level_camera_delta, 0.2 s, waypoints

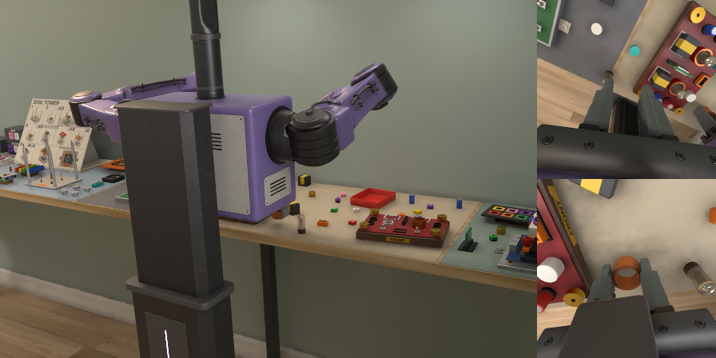R -2 560 1602, 0 100 0, 86 0 -51, 34. L -204 418 1759, 0 100 0, 97 0 -23, 32. Base. Camera 600, -1 28 96, 100 5 0

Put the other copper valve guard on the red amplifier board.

R542459483499498499490 L500500500 B500500500
